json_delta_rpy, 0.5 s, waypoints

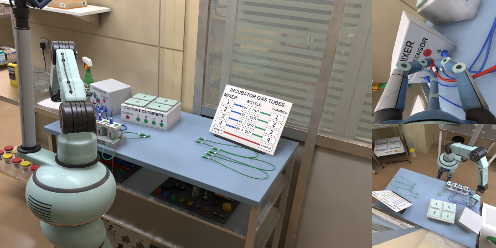R 542 405 92, 87 -24 -43, -41 10 -90, 7, tips 0 -14 145, 8 5 145, -10 6 146. Base. Camera -963 -968 897, 80 43 -42, 49 -87 5

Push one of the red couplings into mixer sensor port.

{"arm": {"position": {"x": 12.4, "y": -3.7, "z": -2.1}, "rotation": {"roll": -0.5, "pitch": -2.7, "yaw": 0.5}, "grip": 0.09, "thumb": {"thumb_x": 0.0, "thumb_y": 12.2, "thumb_z": -6.2}, "index": {"index_x": -27.7, "index_y": -9.3, "index_z": -20.8}, "middle": {"middle_x": 29.0, "middle_y": -12.9, "middle_z": -21.9}}}
